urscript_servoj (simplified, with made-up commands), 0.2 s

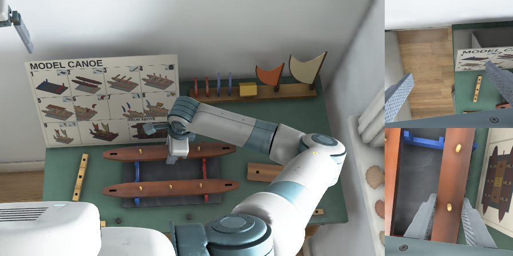R joints 38 40 -71 104 53 -73 -26, 489 -171 66, 1 18 -98, 100 -9 0, 42. L joints 74 30 -67 78 73 -101 44, 711 217 359, 0 0 -100, 0 -100 0, 128. Torso joints 900. Base. Camera -23 -158 1362, 41 -6 -91, -15 -99 0
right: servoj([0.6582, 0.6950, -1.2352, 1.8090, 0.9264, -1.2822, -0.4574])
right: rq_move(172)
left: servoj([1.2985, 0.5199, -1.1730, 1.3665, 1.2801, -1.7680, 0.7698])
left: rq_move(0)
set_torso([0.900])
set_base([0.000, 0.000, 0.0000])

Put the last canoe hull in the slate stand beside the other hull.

right: servoj([0.6527, 0.6915, -1.2372, 1.7981, 0.9201, -1.2731, -0.4619])
right: rq_move(192)
set_base([0.000, 0.000, 0.0005])
